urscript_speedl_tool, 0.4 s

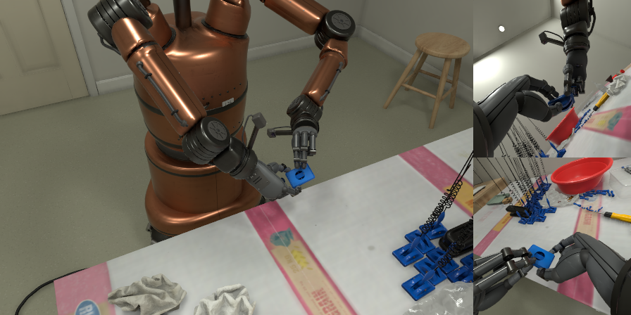R 119 571 569, 64 50 58, 44 37 -82, 21, tips 12 16 105, 12 60 105, 5 38 53, -8 37 47. L 138 562 599, -7 46 -88, 13 88 45, 12, tips 13 -31 102, 19 -55 104, 5 -56 104, -8 -34 54. Camera 678, 0 67 75, 100 0 0

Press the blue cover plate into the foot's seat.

speedl(in_tool([0.000, 0.000, 0.000, 0.00, 0.00, 0.00]), a=5) # right
rq_move(238) # right
set_thumb([0.000, 0.000, 0.000]) # right
set_index([0.000, 0.000, 0.000]) # right
set_middle([0.000, 0.000, 0.000]) # right
set_ring([0.000, 0.000, 0.000]) # right
speedl(in_tool([0.001, 0.000, 0.009, 0.00, 0.00, 0.00]), a=5) # left
rq_move(143) # left
set_thumb([-0.002, 0.037, 0.008]) # left
set_index([0.000, -0.010, 0.000]) # left
set_middle([0.000, -0.012, 0.003]) # left
set_ring([0.000, 0.001, 0.002]) # left
